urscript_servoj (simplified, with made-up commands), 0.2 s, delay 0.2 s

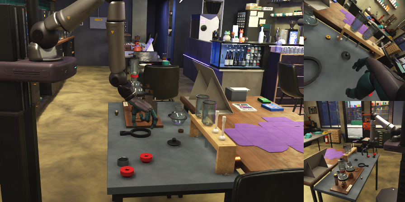R joints 7 59 5 119 3 -35 -8, 487 1 103, 0 0 -100, 100 -3 0, 62, tips 15 8 124, 24 85 125, 6 85 125, -10 40 66, -22 39 60. Torso joints 824. Base. Camera 597 -1229 544, -6 96 -26, 100 7 3
servoj([0.1275, 1.0306, 0.0943, 2.0783, 0.0583, -0.6111, -0.1393])
rq_move(91)
set_thumb([0.015, 0.008, 0.124])
set_index([0.024, 0.085, 0.125])
set_middle([0.006, 0.085, 0.125])
set_ring([-0.010, 0.040, 0.066])
set_little([-0.022, 0.039, 0.060])
set_torso([0.824])
set_base([0.000, 0.000, 0.0000])

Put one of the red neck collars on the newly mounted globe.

servoj([0.3491, 1.1373, 0.0596, 1.9220, -0.0824, -0.5536, -0.0776])
set_thumb([0.015, 0.009, 0.124])
set_middle([0.006, 0.086, 0.125])
set_little([-0.021, 0.039, 0.060])
